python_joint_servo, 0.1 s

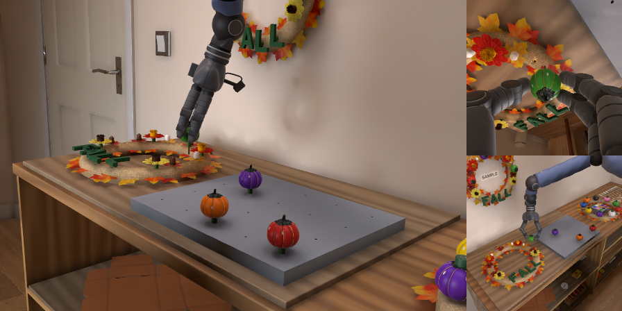R joints 100 32 -113 87 -62 26 -56, 833 -129 138, -14 30 -94, -91 -40 1, 38, tips 0 -31 176, 15 30 178, -15 29 178. Torso joints 748. Camera -161 -802 372, 85 47 -24, 49 -87 3
arm.servo_j([1.742, 0.563, -1.974, 1.514, -1.089, 0.450, -0.984])
arm.gripper.move(0.038)
arm.move_thumb(0.000, -0.031, 0.176)
arm.move_index(0.015, 0.030, 0.178)
arm.move_middle(-0.015, 0.029, 0.178)
torso.move(0.748)

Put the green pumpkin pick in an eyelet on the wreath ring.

arm.servo_j([1.724, 0.539, -1.974, 1.490, -1.071, 0.430, -0.993])
arm.gripper.move(0.023)
arm.move_thumb(0.000, -0.027, 0.175)
arm.move_index(0.015, 0.027, 0.177)
arm.move_middle(-0.015, 0.027, 0.177)
